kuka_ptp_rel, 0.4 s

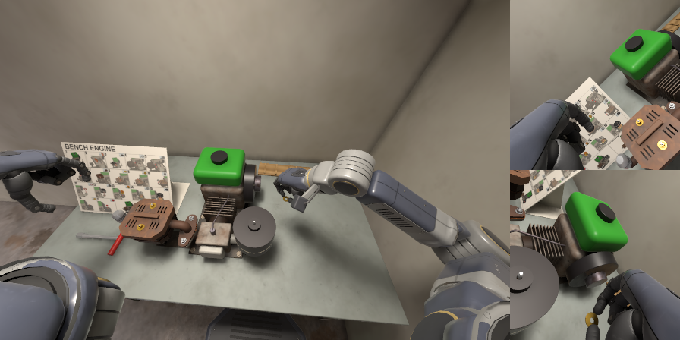R joints 44 67 -74 121 60 -81 25, 409 -66 229, 1 -1 -100, 73 68 0, 6, tips 17 32 107, 18 60 108, 6 44 64, -10 42 57, -22 41 52. L joints 101 73 -37 109 95 -108 -7, 297 434 363, 0 -1 -100, -98 18 0, 44, tips 15 -6 120, 15 -88 122, 7 -44 74, -10 -40 66, -21 -39 59. Torso joints 550. Base. Head 5 47. Camera 112 7 671, 68 6 -73, 8 -100 0

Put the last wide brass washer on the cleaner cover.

R: PTP_REL {A1 -13.84, A2 1.09, A3 -2.04, A4 2.61, A5 -3.20, A6 -0.92, A7 7.66}
R: GRIP(4.1)
R: SET_middle({middle_x 0.0, middle_y 0.0, middle_z 1.3})
R: SET_ring({ring_x 0.1, ring_y -1.3, ring_z 1.9})
R: SET_little({little_x 1.0, little_y -0.2, little_z 1.1})
L: PTP_REL {A1 0.03, A2 -0.08, A3 -0.03, A4 0.06, A5 -0.04, A6 0.02, A7 -0.02}
L: GRIP(44.6)
